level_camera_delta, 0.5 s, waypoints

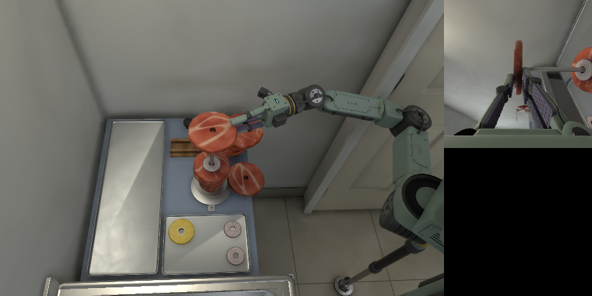R 72 761 574, -90 -3 -44, -3 100 -1, 15. Base. Camera 1089, 4 84 54, 100 -4 0

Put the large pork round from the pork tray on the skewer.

R500577499500500501497 B500500500
